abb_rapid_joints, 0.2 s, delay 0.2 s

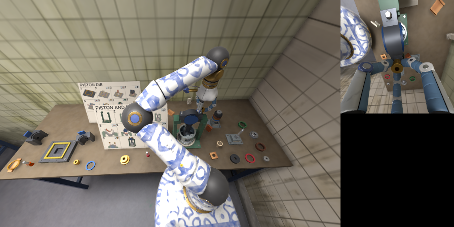R joints -58 63 -122 112 -130 -105 153, 381 -48 321, -1 -2 -100, 76 -65 0, 20, tips 0 -19 145, 16 9 145, -15 8 145. Torso joints 573. Base. Camera 16 145 752, 63 -5 -77, -8 -100 0
MoveAbsJ [-57.7,62.6,-122.0,112.0,-129.7,-104.7,152.9], vmax, fine, tool0;
g_MoveTo 20.1;
Set_thumb [0.0,-18.5,145.1];
Set_index [15.9,8.6,145.4];
Set_middle [-15.5,8.3,145.3];
Set_torso [572.9];
Set_base [0.0,0.0,0.0];

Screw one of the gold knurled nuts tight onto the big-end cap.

MoveAbsJ [-56.3,64.2,-122.7,111.5,-128.7,-106.5,159.3], vmax, fine, tool0;
g_MoveTo 16.5;
Set_thumb [0.0,8.9,127.4];
Set_index [-16.9,-11.4,118.5];
Set_middle [16.1,-10.8,119.4];
